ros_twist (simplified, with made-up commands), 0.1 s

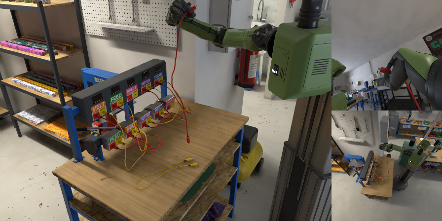R 367 -271 688, -38 91 -16, 61 38 70, 2, tips 18 34 106, 18 57 108, 6 45 63, -10 43 56. Base. Camera 718 812 855, -18 -86 -47, -97 22 -3

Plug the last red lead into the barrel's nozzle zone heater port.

twist: {linear: {x: 0.000, y: 0.000, z: 0.000}, angular: {x: 0.00, y: 0.00, z: 0.00}}
gripper: {position: 0.000}
thumb: {thumb_x: 0.000, thumb_y: 0.000, thumb_z: 0.000}
index: {index_x: 0.000, index_y: 0.000, index_z: 0.000}
middle: {middle_x: 0.000, middle_y: 0.000, middle_z: 0.000}
ring: {ring_x: 0.000, ring_y: 0.000, ring_z: 0.000}
cmd_vel: {linear: {x: 0.000, y: 0.000}, angular: {z: 0.00}}
